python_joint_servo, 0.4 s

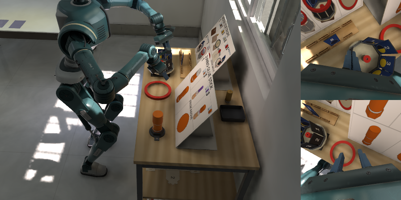R joints 65 60 -65 123 -110 73 23, 455 -181 160, 38 28 -88, 61 -79 1, 43. L joints 66 46 -75 113 -120 68 21, 488 112 110, 39 -30 -87, -71 -70 -7, 2. Torso joints 387. Base. Camera 428 -1404 1087, -2 74 -67, 100 4 2
right.servo_j([1.142, 1.041, -1.140, 2.146, -1.919, 1.275, 0.400])
right.gripper.move(0.043)
left.servo_j([1.160, 0.798, -1.308, 1.977, -2.086, 1.193, 0.361])
left.gripper.move(0.002)
torso.move(0.387)
base.move(0.000, 0.000, 0.000)

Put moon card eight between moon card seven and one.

left.servo_j([1.161, 0.796, -1.308, 1.979, -2.095, 1.193, 0.364])
left.gripper.move(0.014)
